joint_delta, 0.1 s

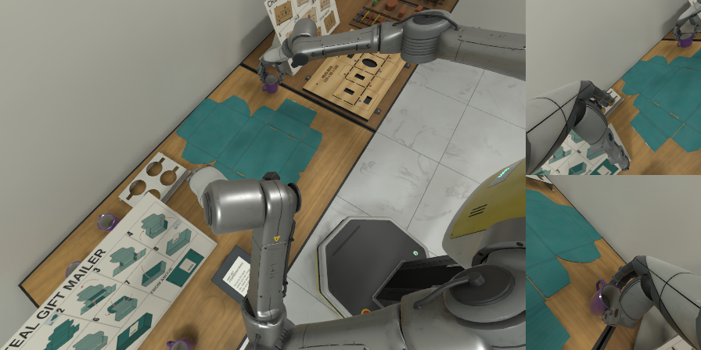R joints 68 24 -75 47 74 -36 9, 852 -114 792, 0 0 -100, 87 50 0, 47, tips 13 19 134, 25 82 136, 7 82 136, -11 75 131. L joints 17 44 2 138 41 -107 35, 524 367 999, 0 0 -100, -100 0 0, 104, tips 9 10 133, 25 -112 135, 7 -113 135, -11 -113 131. Torso joints 719. Base. Camera 299 411 1548, 32 -25 -91, -68 -73 -4

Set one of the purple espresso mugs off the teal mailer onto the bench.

R496488501479502509488485t501528493i498481496m500489498 L500500500500500501500500 B500500500
